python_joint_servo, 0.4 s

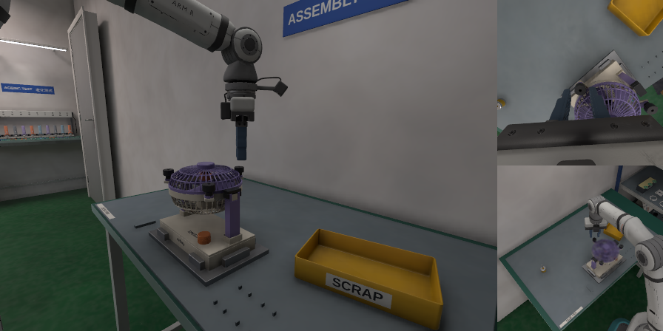R joints 30 26 83 0 71 23, 556 -282 194, 0 0 -100, -79 -61 0, 30. Torso joints 372. Base. Camera 98 -593 275, 83 53 -19, 54 -84 1
arm.servo_j([0.515, 0.456, 1.453, -0.003, 1.236, 0.400])
arm.gripper.move(0.030)
torso.move(0.372)
base.move(0.000, 0.000, 0.000)

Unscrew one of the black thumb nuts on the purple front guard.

arm.servo_j([0.515, 0.474, 1.496, -0.003, 1.177, 0.399])
